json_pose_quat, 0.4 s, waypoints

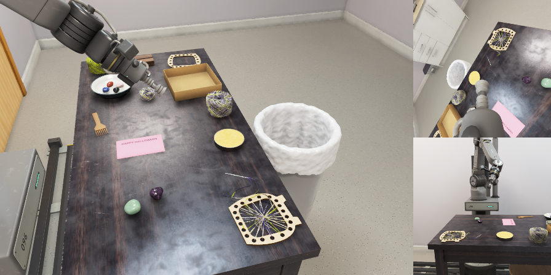R 481 114 239, 71 -25 -66, -60 -71 -37, 40. Base. Camera 433 -483 596, 18 76 -63, 97 -23 -1
{"arm": {"position": [0.481, 0.114, 0.239], "rotation": [0.036, -0.827, 0.380, -0.412], "gripper": 0.040}, "base": [0.000, 0.000, 0.000]}

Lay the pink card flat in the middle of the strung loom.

{"arm": {"position": [0.481, 0.113, 0.239], "rotation": [0.037, -0.827, 0.380, -0.412]}, "base": [-0.001, 0.024, 0.001]}
